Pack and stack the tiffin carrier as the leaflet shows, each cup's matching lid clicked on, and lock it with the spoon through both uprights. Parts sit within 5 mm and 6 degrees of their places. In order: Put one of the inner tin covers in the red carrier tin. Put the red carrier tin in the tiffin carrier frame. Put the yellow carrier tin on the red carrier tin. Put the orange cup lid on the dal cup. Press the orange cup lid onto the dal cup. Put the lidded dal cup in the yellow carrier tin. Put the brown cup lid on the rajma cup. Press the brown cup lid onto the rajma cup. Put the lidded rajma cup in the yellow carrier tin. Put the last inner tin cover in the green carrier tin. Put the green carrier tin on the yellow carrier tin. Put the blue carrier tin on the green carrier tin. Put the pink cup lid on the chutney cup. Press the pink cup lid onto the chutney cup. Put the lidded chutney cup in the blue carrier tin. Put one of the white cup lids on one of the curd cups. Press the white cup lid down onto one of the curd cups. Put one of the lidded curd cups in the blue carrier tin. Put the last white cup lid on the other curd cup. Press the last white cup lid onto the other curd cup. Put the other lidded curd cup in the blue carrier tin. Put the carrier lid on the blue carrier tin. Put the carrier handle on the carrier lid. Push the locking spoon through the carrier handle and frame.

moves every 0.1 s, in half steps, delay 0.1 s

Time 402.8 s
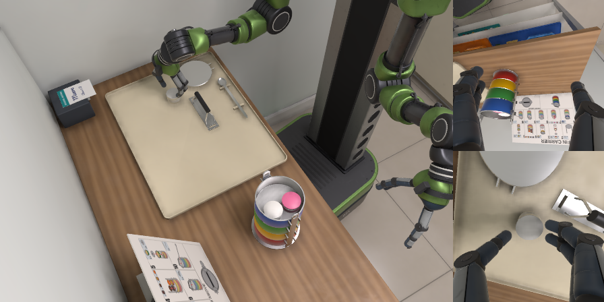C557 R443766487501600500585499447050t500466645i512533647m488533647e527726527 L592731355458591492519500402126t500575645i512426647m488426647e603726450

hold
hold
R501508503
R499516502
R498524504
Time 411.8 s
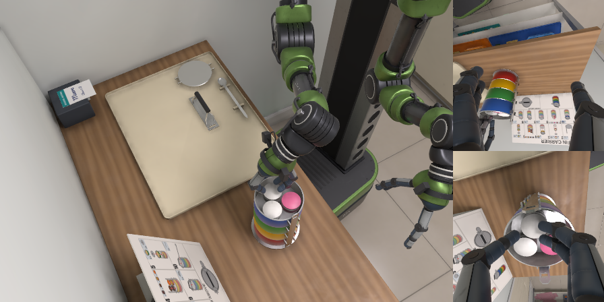C557 R517730373489599495593512536029t500477644i512523646m488524646e537698465 L591731355458591492519500402126t500575645i512426647m488426647e603726450

R479502489493506523500
R483512494495504513500
R494518499
R498514504
R501506507
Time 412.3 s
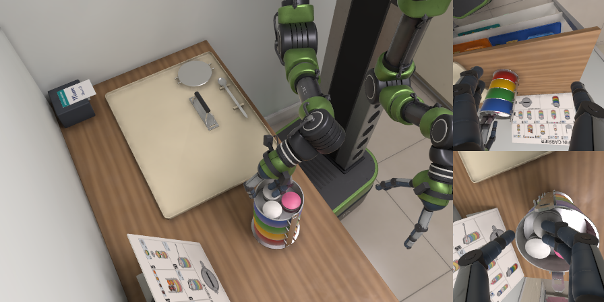C557 R514732371476597492591526531039t500471645i512527646m488527646e539698466 L591731355458591492519500402126t500575645i512426647m488426647e603726450

R503506513
R502506514i500502500
Ri500503501m500502501
R500500509i500504501
R501490507i500505501m500504501
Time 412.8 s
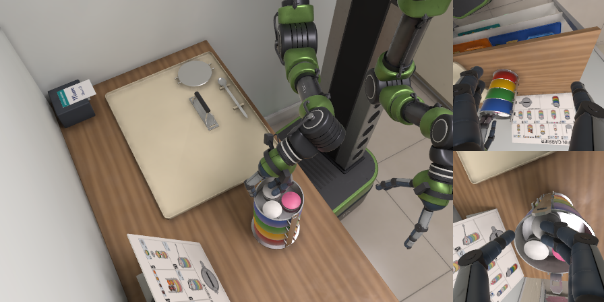C557 R514732372476597491591526531038t500471645i512526646m488526646e539700467 L591731355458591492519500402126t500575645i512426647m488426647e603726450

R501478507i500505501m500504501
R500462504m500503501
R501458503i500499500m500500501
Rm500499500
R501486503
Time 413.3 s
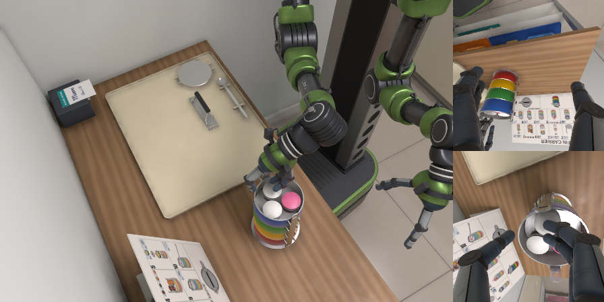C557 R514726373476597492591526531041t500471645i512529647m488529647e539699467 L591731355458591492519500402126t500575645i512426647m488426647e603726450

hold
hold
hold
R515486510501502498500t500492500i500507500m500507500
R527476521502506496500t500484500i500516500m500516500
R531470536500510496500t500477500i500523500m500523500
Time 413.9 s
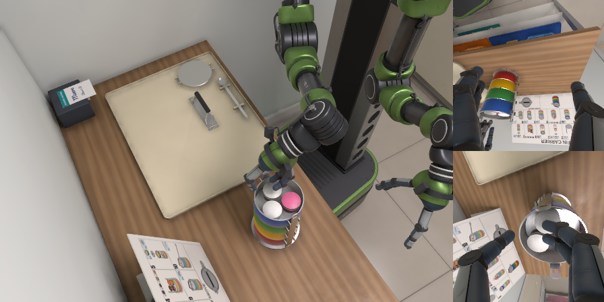C557 R514725373476597492592525531042t500470645i512529647m488529647e539699466 L591731355458591492519500402126t500575645i512426647m488426647e603726450

R520476553501512494500t500473500i500527500m500527500
R500484574501514494500t500474500i500528499m500528499
R482492592504516493500t500478500i500521500m500523499
R466502606504518493500t500485499i500515499m500515499
R455512614504520493500
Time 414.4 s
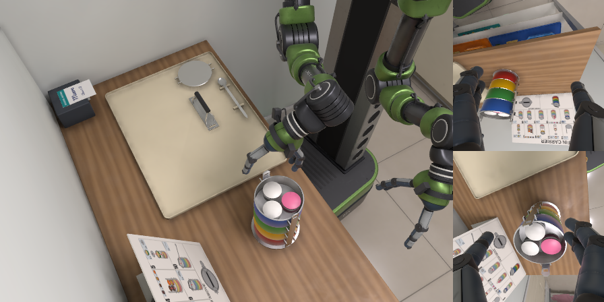C557 R518721385479598494595521523115t500434646i512565647m488566647e540704472 L592731355458591492519500402126t500575645i512426647m488426647e603726450

R449520617503518495500
R445524620503518495500t500499500
R445528620503518495500i500501500
R444532617501518494500
R445538616503518495500
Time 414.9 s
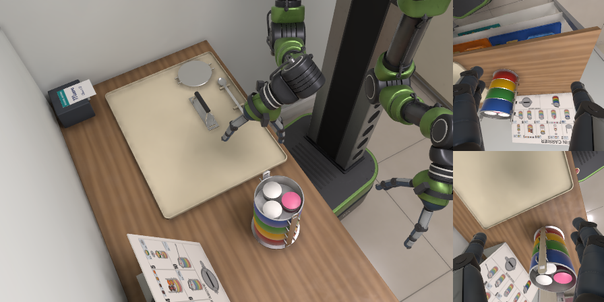C557 R506725412484599498598516509126t500426645i512573646m488573646e534717492 L591731355458591492519500402126t500575645i512426647m488426647e603726450

R447540617502516496500
R449540617502516496500
R449542616500516496500
R450544614500518496500
R450546614500518496500
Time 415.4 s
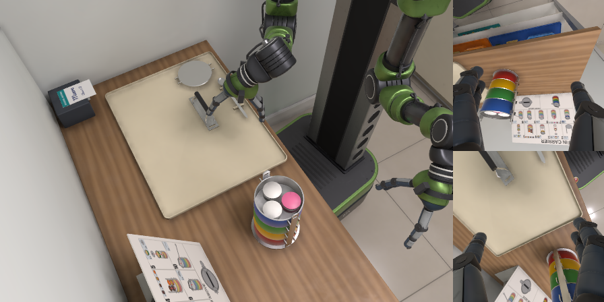C557 R496733435488599500599512498126t500426645i512573646m488573646e532723509 L591731355458591492519500402126t500575645i512426647m488426647e603726450

R452546615500518496500
R452546615500516496500
R455548614500516496500
R455550614500516496500
R455550614500516496500
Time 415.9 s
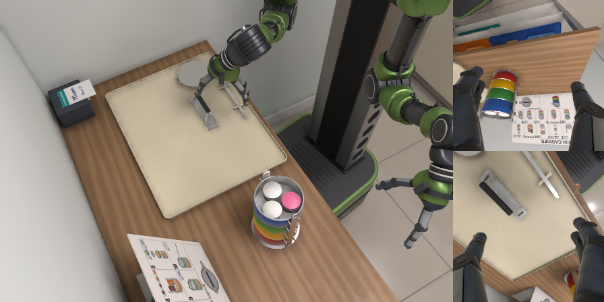C557 R486744460492600501599508485126t500426645i512573646m488573646e535726530 L591731355458591492519500402126t500575645i512426647m488426647e603726450

R455550614500516496500
R456550612500516496500
R454548611499516497500
R451546612499516497500
R447544612499514497500
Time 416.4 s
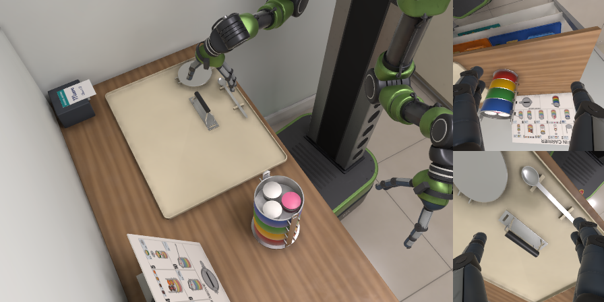C557 R476755484497600501596503473126t500426645i512573646m488573646e545725545 L591731355458591492519500402126t500575645i512426647m488426647e603726450

R442542609499512497500
R439540606499512497500
R442532591499510497500
R450524575
R467512546
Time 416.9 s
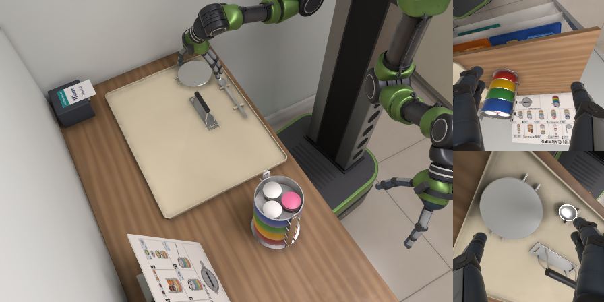C557 R465764508500600499593499463126t500426645i512573646m488573646e555724543 L591731355458591492519500402126t500575645i512426647m488426647e603726450

R484504523502502501500
hold
hold
hold
R500518500500496500500
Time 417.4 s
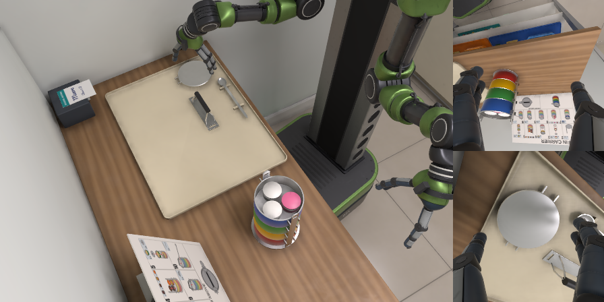C557 R460766514500600500592499462126t500426645i512573646m488573646e555724541 L591731355458591492519500402126t500575645i512426647m488426647e603726450

R500534500
R502546501500496500500
R502542501500496500500
R501540503
R499534502
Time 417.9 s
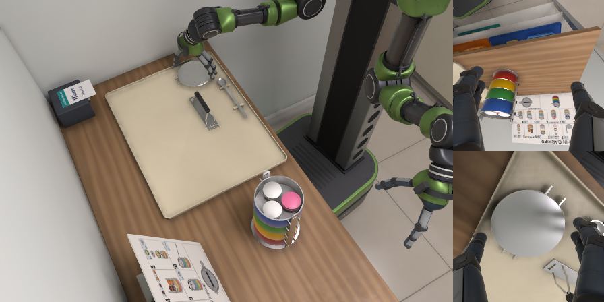C557 R460773514501600500593499465126t500426645i512573646m488573646e555724541 L591731355458591492519500402126t500575645i512426647m488426647e603726450

R499524502
R500510500
R502502501
hold
hold
